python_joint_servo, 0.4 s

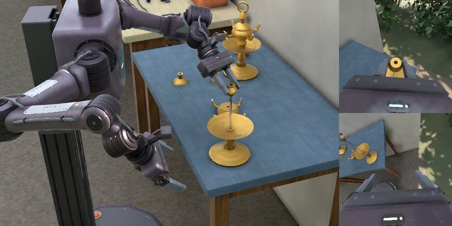R joints 92 134 -77 117 -71 36 -104, 295 -494 1063, 57 37 -73, 24 -93 -28, 110. L joints 60 25 -52 116 -69 -35 -81, 488 -93 1059, 48 -63 -62, -80 -61 0, 39. Torso joints 716. Base. Camera 307 -1537 1910, -1 84 -54, 100 -1 -4
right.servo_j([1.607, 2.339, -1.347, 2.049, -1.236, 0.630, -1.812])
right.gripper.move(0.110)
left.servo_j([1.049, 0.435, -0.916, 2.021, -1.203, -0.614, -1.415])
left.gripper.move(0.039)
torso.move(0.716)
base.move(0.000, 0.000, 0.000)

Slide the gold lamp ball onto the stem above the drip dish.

left.servo_j([0.961, 0.468, -0.967, 2.016, -1.063, -0.652, -1.546])
left.gripper.move(0.026)
